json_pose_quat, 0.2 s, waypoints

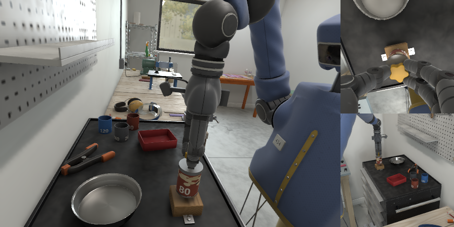R 562 175 151, 0 0 -100, -26 -96 0, 20, tips 0 -22 176, 15 20 177, -15 21 177. Camera 685 534 385, -16 -92 -36, -99 13 10
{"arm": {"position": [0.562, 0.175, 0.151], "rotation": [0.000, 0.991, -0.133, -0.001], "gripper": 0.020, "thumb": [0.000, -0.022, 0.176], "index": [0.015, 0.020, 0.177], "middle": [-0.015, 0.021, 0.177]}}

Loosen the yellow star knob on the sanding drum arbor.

{"arm": {"position": [0.560, 0.176, 0.153], "rotation": [0.000, 0.995, 0.102, -0.001], "gripper": 0.005, "thumb": [0.000, -0.007, 0.170], "index": [0.015, 0.011, 0.174], "middle": [-0.015, 0.010, 0.174]}}
